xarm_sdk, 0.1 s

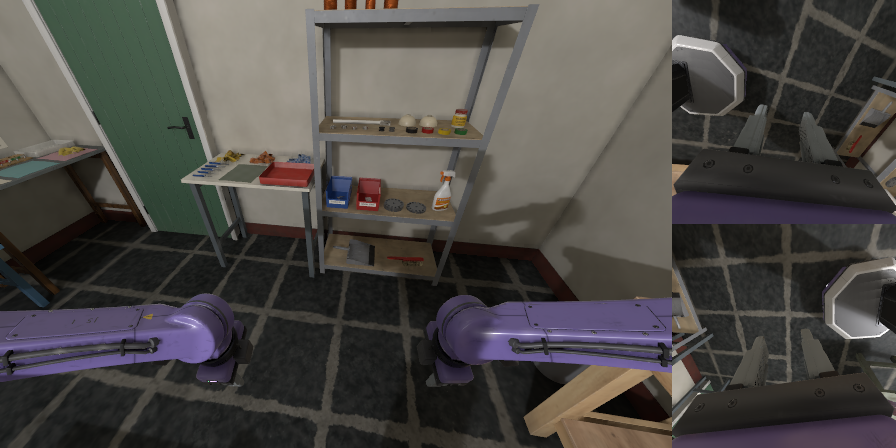R 374 -199 931, 18 0 -98, -98 0 -18, 44. L 374 201 932, 17 0 -99, 99 -1 17, 44. Base. Head 0 36. Camera 136 -1 1472, 81 0 -59, 0 -100 0
right.set_servo_cartesian([373.9, -198.8, 931.2, -169.8, 0.0, -89.8])
right.set_gripper_position(400)
left.set_servo_cartesian([374.1, 201.2, 932.1, 170.3, -0.3, 89.7])
left.set_gripper_position(397)
base.move(0.0, 0.0, 0.0)
head.move(0.0, 36.0)

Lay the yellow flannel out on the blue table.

right.set_servo_cartesian([374.9, -197.8, 931.7, -169.9, 0.0, -89.8])
left.set_servo_cartesian([375.1, 202.2, 931.5, 170.4, -0.2, 89.7])
base.move(44.7, 1.9, 5.3)
